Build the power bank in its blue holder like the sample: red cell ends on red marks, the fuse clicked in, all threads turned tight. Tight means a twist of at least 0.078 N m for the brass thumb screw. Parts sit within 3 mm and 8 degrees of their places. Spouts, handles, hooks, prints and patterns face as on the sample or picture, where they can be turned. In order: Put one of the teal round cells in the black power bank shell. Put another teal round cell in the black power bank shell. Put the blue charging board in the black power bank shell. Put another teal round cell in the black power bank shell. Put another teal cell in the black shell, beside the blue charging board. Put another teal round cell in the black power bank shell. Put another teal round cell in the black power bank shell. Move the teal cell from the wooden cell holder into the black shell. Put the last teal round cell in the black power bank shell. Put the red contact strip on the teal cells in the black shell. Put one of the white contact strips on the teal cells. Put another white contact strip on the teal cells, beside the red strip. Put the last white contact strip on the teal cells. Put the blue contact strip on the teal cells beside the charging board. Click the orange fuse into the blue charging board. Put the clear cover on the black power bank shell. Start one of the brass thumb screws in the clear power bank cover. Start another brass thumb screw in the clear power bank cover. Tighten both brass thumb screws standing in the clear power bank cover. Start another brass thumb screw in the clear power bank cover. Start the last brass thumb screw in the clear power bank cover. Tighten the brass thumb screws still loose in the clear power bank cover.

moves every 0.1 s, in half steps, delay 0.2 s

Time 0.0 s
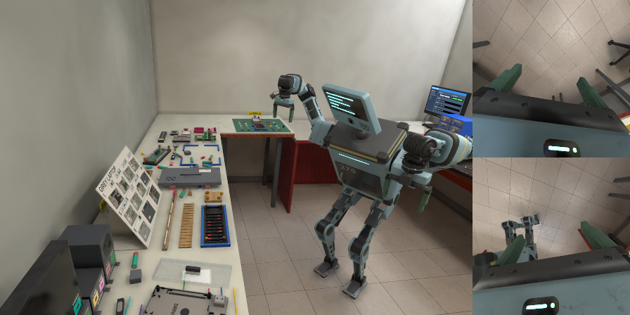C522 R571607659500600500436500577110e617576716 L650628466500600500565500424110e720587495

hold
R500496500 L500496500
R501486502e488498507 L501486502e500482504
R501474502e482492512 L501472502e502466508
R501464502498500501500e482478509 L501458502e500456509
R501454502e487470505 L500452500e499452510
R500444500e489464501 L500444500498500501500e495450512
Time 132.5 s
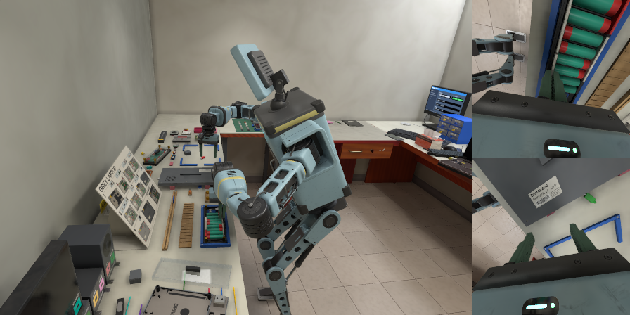C522 R466657627500600500402500517071e509602691 L491674506500600499401500490003e517623434

hold
L499530503
L499534503
hold
L500532500
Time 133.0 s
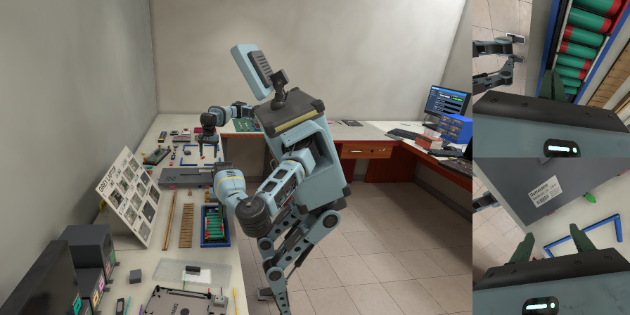C522 R466657627500600500402500517071e509602691 L491675506499600499401499490003e517624434

hold
hold
L500516500
L500504500501500497510
L500500500500500500507
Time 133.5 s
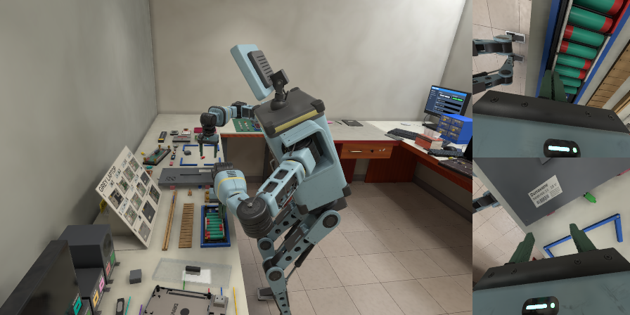C522 R465657627500600500402500517071e509602691 L491675506500600501401500490003e518624433

hold
hold
L500498500
L500488500
L498476501
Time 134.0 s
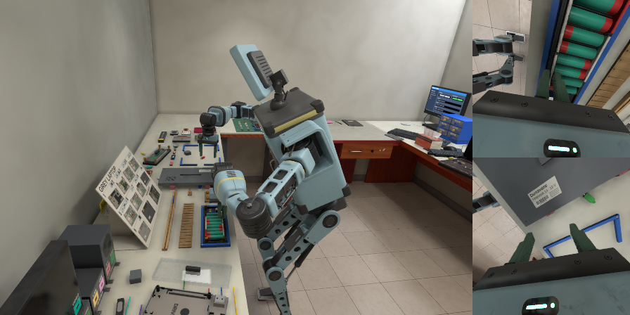C522 R465657627500600500402500517071e509602691 L491675506499600501401499490009e518624433

L489460508
L473450517501500497505
L444454535
L414466551500500500504
L399482561
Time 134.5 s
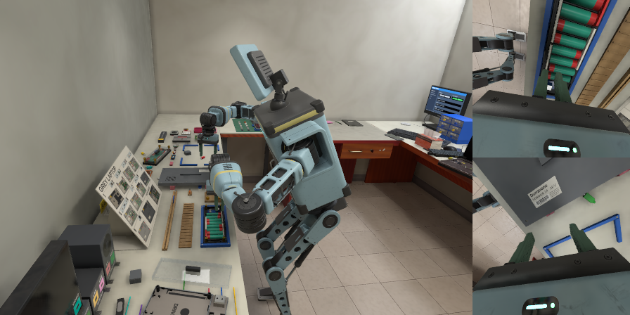C522 R465657627500600500402500517071e509602691 L485664510500600501401500490014e510620438

L392492565498500501504e430488581
L392498565e437484586
L392500565500502500504e445484588
L389504564
L393508562501500502504
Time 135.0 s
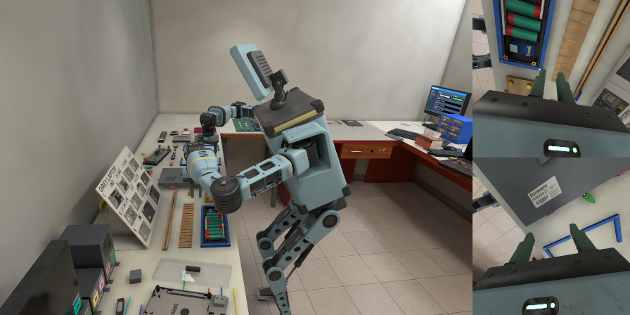C522 R465657627500600500402500517071e509602691 L453661530501600500400501491026e493617461

L403514557499500503500
L421524547
L449528527
L474526512
L490518503
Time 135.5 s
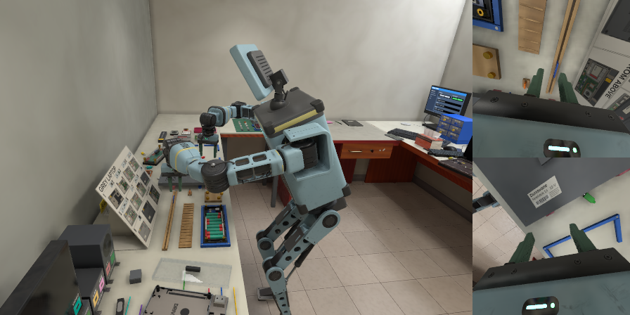C522 R465657627500600500402500517071e509602691 L434666542501600500400501491030e485614485

hold
hold
hold
L500508500500500500489
L500518500500500500486
L500526500
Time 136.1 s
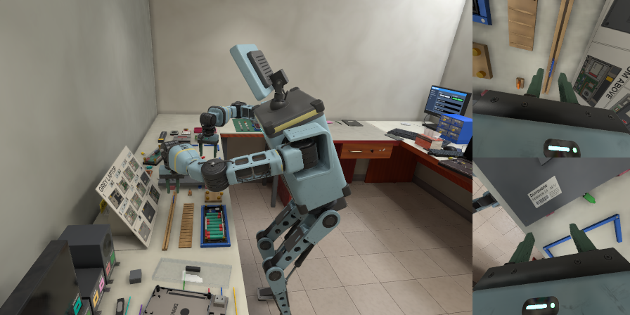C522 R465657627500600500402500517071e509602691 L432668542500600500400500491030e485615486

L498530501
L500526500
L500518500
hold
L500502500
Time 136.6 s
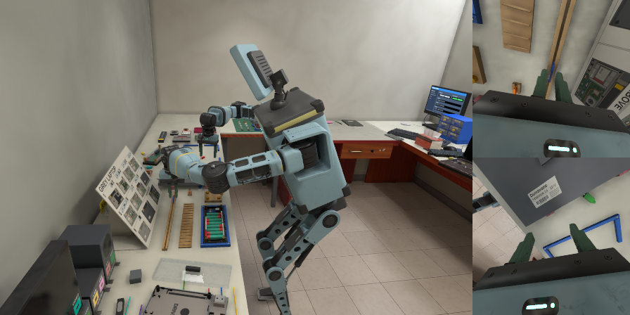C522 R465657627500600500402500517071e509602691 L432675542500600500400500491016e486618487

hold
hold
L500500500500500500484
hold
hold
hold
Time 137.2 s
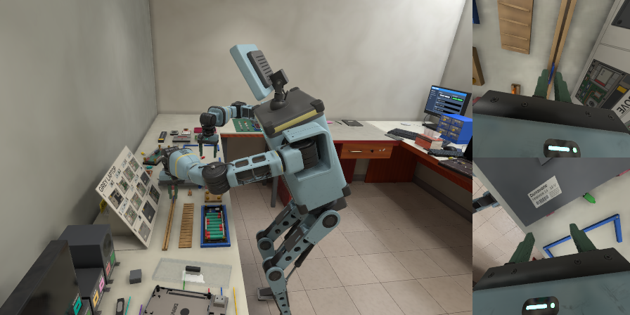C522 R465657627500600500402500517071e509602691 L432675542500600500400500491004e486618487

L500494500
L500484500
L504468498
L510454493
L530450475e503482451
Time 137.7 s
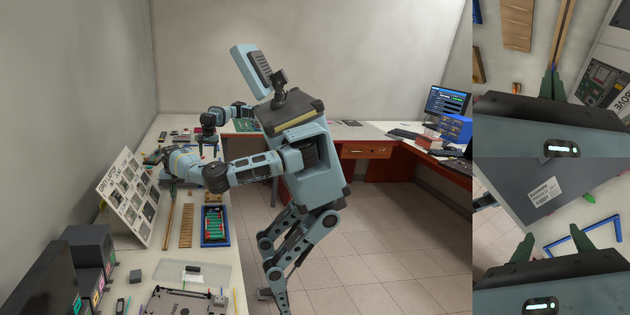C522 R465657627500600500402500517071e509602691 L432672542500600500400500491003e485617486

L560458452e515490417
L583470435
L594484426
L600498424
L601504423
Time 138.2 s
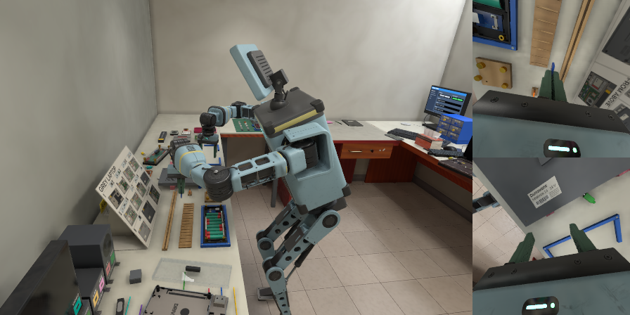C522 R465657627500600500402500517071e509602691 L449662529499600500400499491003e491616465

L595512428499498498500
L584522437
L559528454
L532530476
L513522491
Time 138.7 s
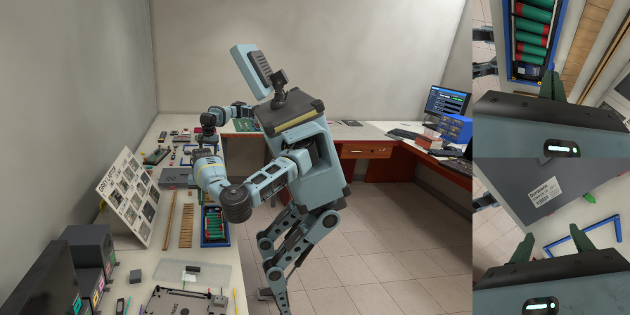C522 R465657627500600500402500517071e509602691 L472665511499600500401499490003e506620443

L504510498
hold
hold
L497508499504500500500
L495514498510500501500
L496516497512500501500
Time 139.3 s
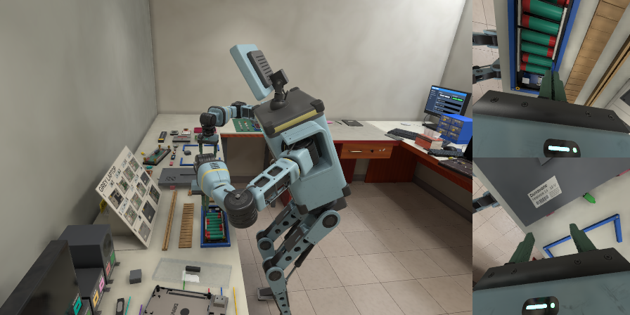C522 R465657627500600500402500517071e509602691 L473668510500600500401500490003e508621441

L500514500510502501500
L505510502e509498491
L510506501503500501500
L507504501
L503506501
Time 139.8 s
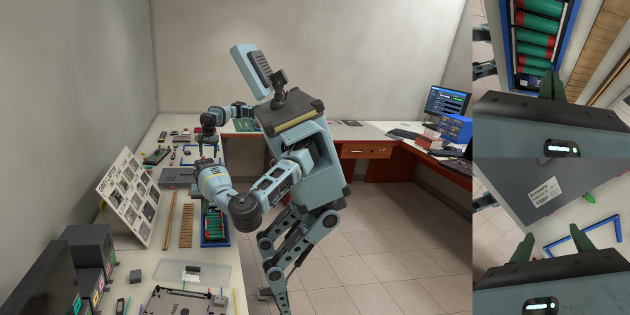C522 R465657627500600500402500517071e509602691 L474672510499600508400500491003e511622438

L497506499
hold
L499500498
L503500496
L501502497493500499500
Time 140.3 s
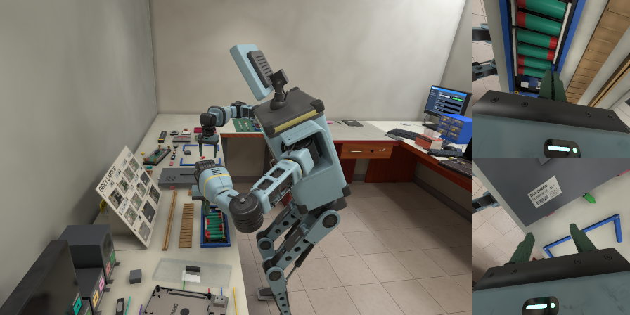C522 R465657627500600500402500517071e509602691 L474673510499600508400500490003e512623438

L500504500488500499500
L500508500490500499500
L500510500495500498500
L500514500
L500518500497500499500
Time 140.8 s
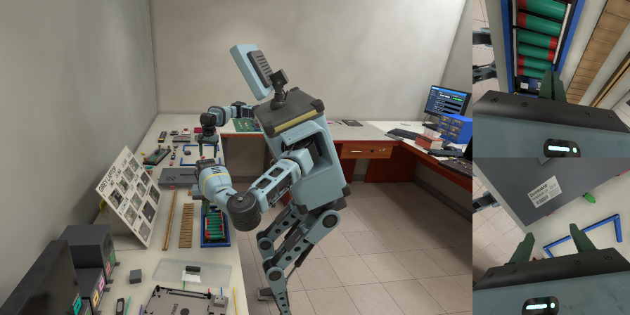C522 R465657627500600500402500517071e509602691 L474673510500600502400500491003e509623440

L500522500
L500522500
L500520500
hold
hold
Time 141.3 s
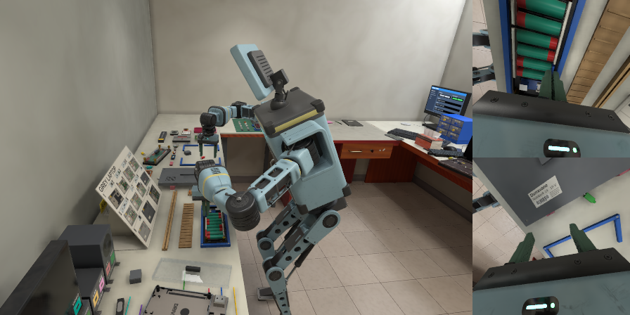C522 R466657627500600500402500517071e509602691 L474675510500600501400500491003e509623441

L500510500
L500502500500500500510
L500500500500500500508
hold
hold
L500498500
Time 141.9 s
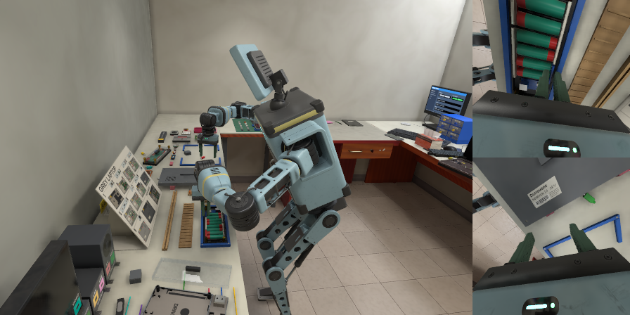C522 R465657627500600500402500517071e509602691 L474675510500600501400500491011e509623441

L500488500
L498474501
L493458513
L485448531500500500505
L469454564
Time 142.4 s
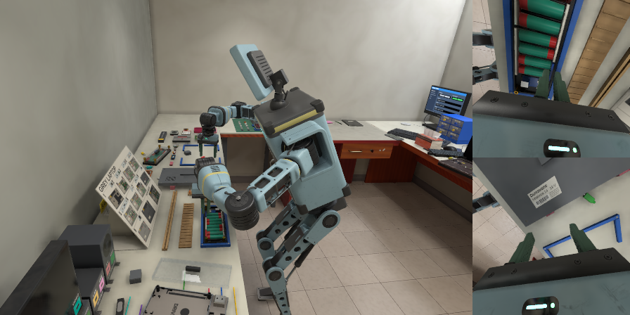C522 R465657627500600500402500517071e509602691 L473669511500600501400500491011e507621442

L453468594500500500505
L446482611e429488604
L443494614500500500505
L442500615
L442506615498500501505
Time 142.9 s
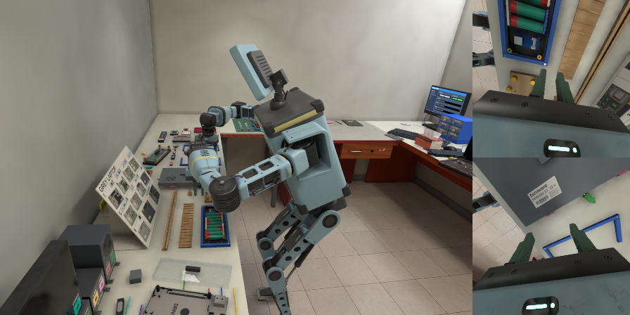C522 R465657627500600500402500517071e509602691 L460662539501600501400501490026e491618465

L448518603
L457528585
L473532551
L487530523
L496520505
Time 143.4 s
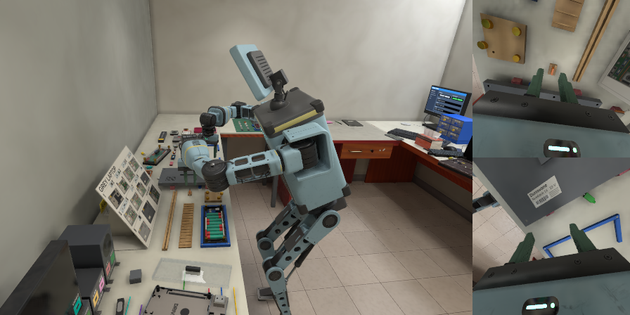C522 R465657627500600500402500517071e509602691 L449667561501600499400501490031e485618493

hold
hold
L500500500
L500502500500500500490
L500508500
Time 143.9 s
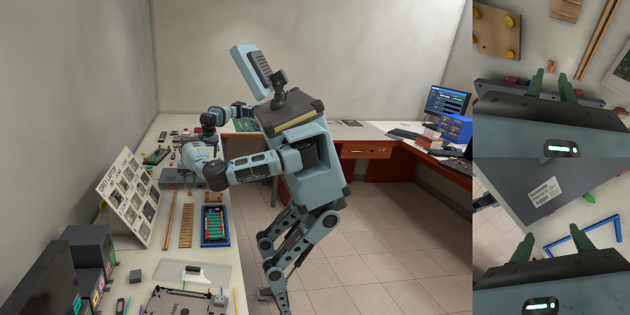C522 R465657627500600500402500517071e509602691 L449669561500600500400500490028e485619493

L499518498500498500495
L499528498
L500532500500498500500
L500526500
L500518500
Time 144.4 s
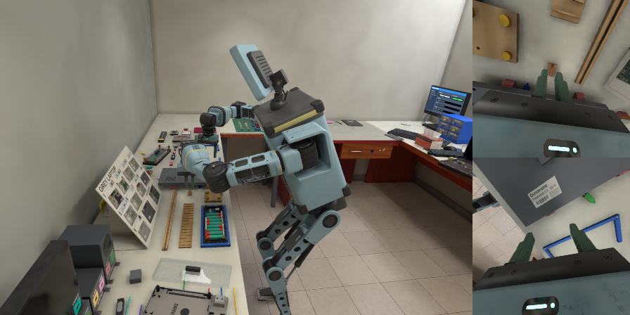C522 R465657627500600500402500517071e509602691 L449674561500600500401500489016e486621494

L500510500
hold
hold
L500500500500500500484
hold
hold
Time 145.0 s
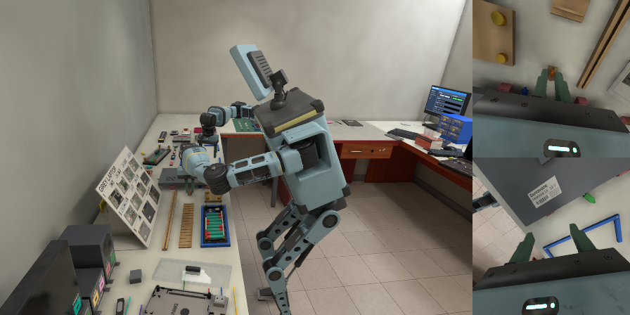C522 R465657627500600500402500517071e509602691 L449677561500600500401500489016e487623494

hold
L500498500
L500488500
L500476500
L503462496e494478489
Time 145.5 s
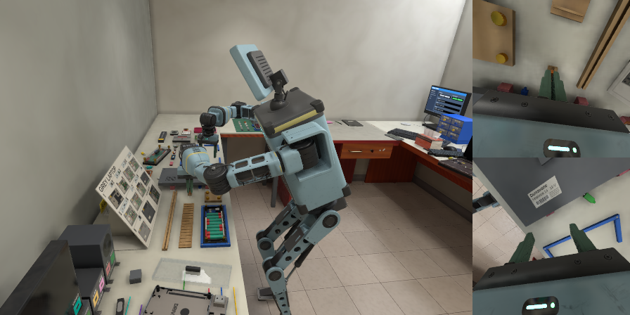C522 R465657627500600500402500517071e509602691 L449677561500600500401500489004e487622494

L510450485e494474476
L528446460
L551452434
L563468414
L570486403500502500500e528492387
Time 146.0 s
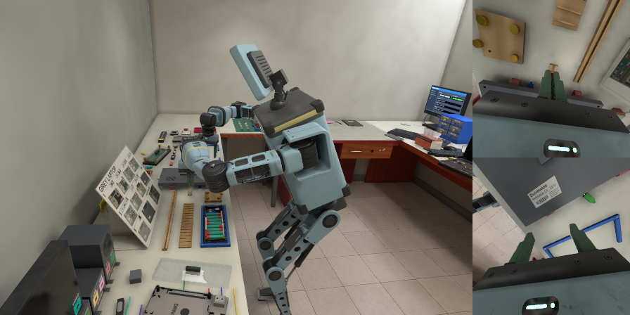C522 R465657627500600500402500517071e509602691 L453665555500600500401500489004e486618483

L574500401e537484383
L572508402e546492391
L565520415e551506409
L552532431
L532534458
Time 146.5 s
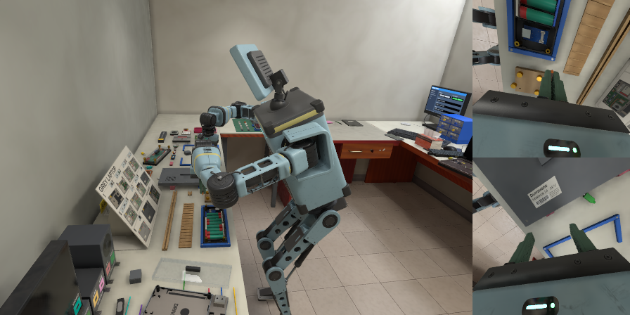C522 R465657627500600500402500517071e509602691 L473663527499600500401499490004e497617454

L515528481
L504516495
hold
hold
hold
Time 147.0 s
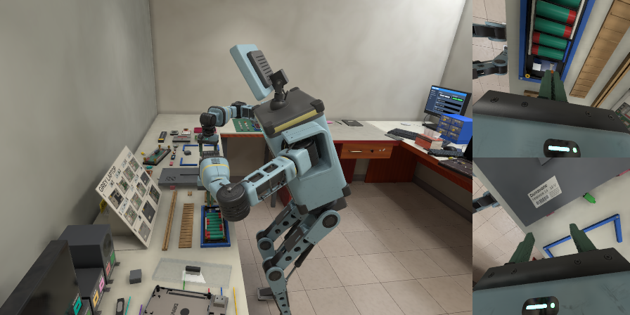C522 R465657627500600500402500517071e509602691 L478669521499600500401499490004e501619448

L500508500502500499500
L500516500
L499522498
L500522500
L500520500
L500516500
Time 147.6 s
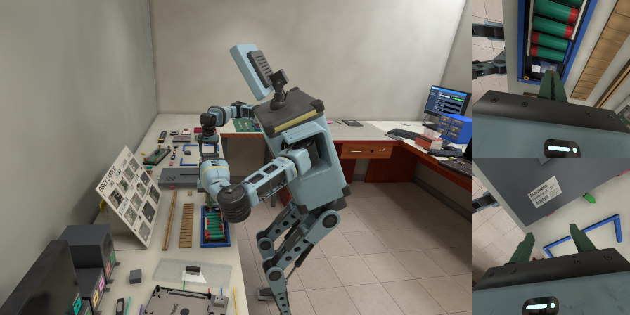C522 R465657627500600500402500517071e509602691 L478673521500600501401500490004e502622448

L500512500
L500512500
L500514500
L500516500
L500518500
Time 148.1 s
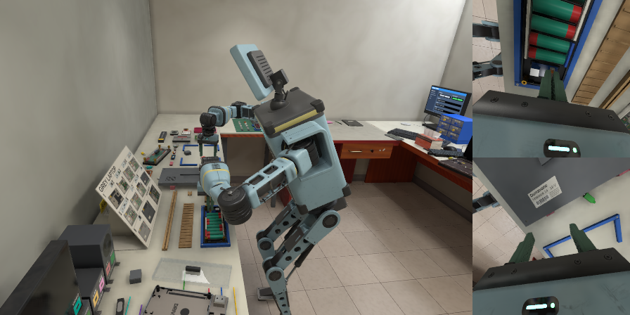C522 R465657627500600500402500517071e509602691 L478676521500600501401500490004e503623448

hold
hold
L500508500
L500502500502502499510
L500500500
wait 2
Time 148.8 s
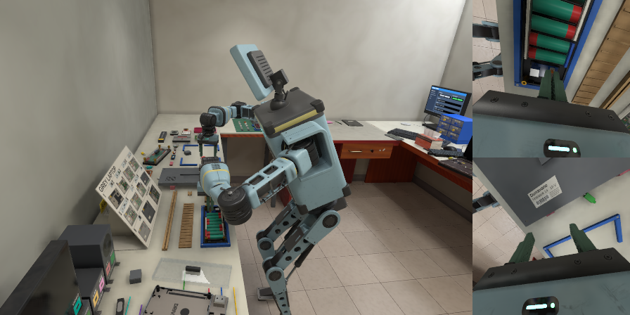C522 R465657627500600500402500517071e509602691 L478676521500600501400500491014e503623448

L500498500
L500486500
L499472498500498500500
L499456485500492500500
L499444464500484500503
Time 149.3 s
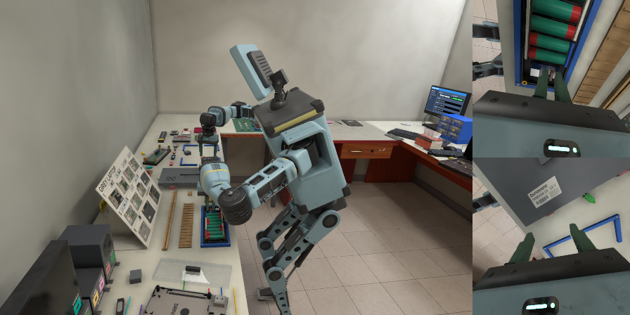C522 R465657627500600500402500517071e509602691 L478674521500600501400500491014e503621447

L496448429500470500500
L492464393500454500504e559466428
L491482373500446500500e577468420
L491494369500444500504e584474428
L492500366499442498500e585478438
